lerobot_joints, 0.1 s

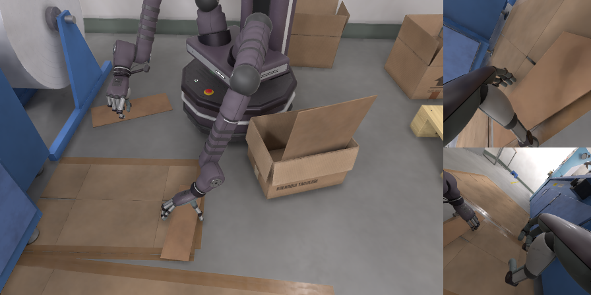R joints -41 57 -24 105 -51 -30 28, 638 133 342, 17 19 -97, 55 80 25, 27, tips 15 12 122, 15 72 122, 6 35 80, -9 32 71, -22 32 63. L joints 45 73 6 85 -61 -22 -35, 591 468 18, 24 24 -94, -77 64 -3, 114, tips 15 30 134, 21 -116 137, 4 -116 137, -12 -117 133, -29 -117 114. Torso joints 8. Camera 822 1099 1081, -39 -59 -71, -84 55 0
{"right_j1.pos": -41.2, "right_j2.pos": 57.5, "right_j3.pos": -24.4, "right_j4.pos": 105.5, "right_j5.pos": -51.1, "right_j6.pos": -30.2, "right_j7.pos": 28.4, "right_grip.pos": 23, "right_thumb_x.pos": 15.4, "right_thumb_y.pos": 11.8, "right_thumb_z.pos": 121.6, "right_index_x.pos": 15.3, "right_index_y.pos": 72.2, "right_index_z.pos": 122.5, "right_middle_x.pos": 6.2, "right_middle_y.pos": 35.0, "right_middle_z.pos": 80.3, "right_ring_x.pos": -9.0, "right_ring_y.pos": 32.1, "right_ring_z.pos": 70.6, "right_little_x.pos": -22.3, "right_little_y.pos": 31.6, "right_little_z.pos": 63.0, "left_j1.pos": 45.4, "left_j2.pos": 72.9, "left_j3.pos": 5.7, "left_j4.pos": 84.9, "left_j5.pos": -60.5, "left_j6.pos": -22.0, "left_j7.pos": -34.8, "left_grip.pos": 100, "left_thumb_x.pos": 15.1, "left_thumb_y.pos": 30.2, "left_thumb_z.pos": 133.9, "left_index_x.pos": 20.5, "left_index_y.pos": -115.6, "left_index_z.pos": 137.1, "left_middle_x.pos": 4.4, "left_middle_y.pos": -115.6, "left_middle_z.pos": 137.3, "left_ring_x.pos": -12.1, "left_ring_y.pos": -116.7, "left_ring_z.pos": 132.9, "left_little_x.pos": -28.7, "left_little_y.pos": -117.2, "left_little_z.pos": 114.4, "t1.pos": 7.5}

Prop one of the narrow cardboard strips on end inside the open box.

{"right_j1.pos": -41.2, "right_j2.pos": 57.5, "right_j3.pos": -24.4, "right_j4.pos": 105.5, "right_j5.pos": -51.1, "right_j6.pos": -30.2, "right_j7.pos": 28.4, "right_grip.pos": 23, "right_thumb_x.pos": 15.4, "right_thumb_y.pos": 11.8, "right_thumb_z.pos": 121.5, "right_index_x.pos": 15.1, "right_index_y.pos": 71.5, "right_index_z.pos": 122.3, "right_middle_x.pos": 6.2, "right_middle_y.pos": 35.0, "right_middle_z.pos": 80.4, "right_ring_x.pos": -9.0, "right_ring_y.pos": 32.3, "right_ring_z.pos": 70.1, "right_little_x.pos": -22.2, "right_little_y.pos": 31.8, "right_little_z.pos": 62.5, "left_j1.pos": 45.6, "left_j2.pos": 74.2, "left_j3.pos": 5.7, "left_j4.pos": 83.6, "left_j5.pos": -61.0, "left_j6.pos": -22.0, "left_j7.pos": -34.6, "left_grip.pos": 100, "left_thumb_x.pos": 15.6, "left_thumb_y.pos": 30.9, "left_thumb_z.pos": 133.8, "left_index_x.pos": 20.6, "left_index_y.pos": -116.0, "left_index_z.pos": 136.8, "left_middle_x.pos": 4.3, "left_middle_y.pos": -116.3, "left_middle_z.pos": 136.7, "left_ring_x.pos": -12.2, "left_ring_y.pos": -116.9, "left_ring_z.pos": 132.3, "left_little_x.pos": -28.3, "left_little_y.pos": -117.3, "left_little_z.pos": 114.5, "t1.pos": 7.5}
